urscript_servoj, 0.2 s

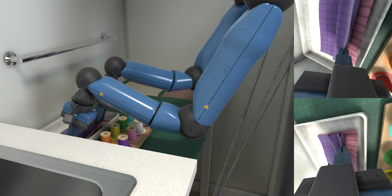R joints -33 30 80 -14 -91 125, 609 56 39, 40 -4 -92, -91 9 -40, 2. L joints 2 19 97 3 -93 -96, 624 220 38, 40 -3 -92, -91 8 -40, 2. Torso joints 583. Base. Camera 180 846 437, 26 -90 -35, -96 -27 -3
servoj([-0.5677, 0.5168, 1.4030, -0.2508, -1.5893, 2.1867]) # right
rq_move(250) # right
servoj([0.0270, 0.3323, 1.6961, 0.0445, -1.6165, -1.6727]) # left
rq_move(250) # left
set_torso([0.583])
set_base([0.000, 0.000, 0.0000])

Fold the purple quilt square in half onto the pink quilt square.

servoj([-0.5717, 0.5074, 1.4061, -0.2349, -1.6062, 2.1927]) # right
rq_move(255) # right
servoj([0.0272, 0.3240, 1.6990, 0.0404, -1.6387, -1.6740]) # left
rq_move(255) # left
set_base([0.000, 0.000, -0.0001])
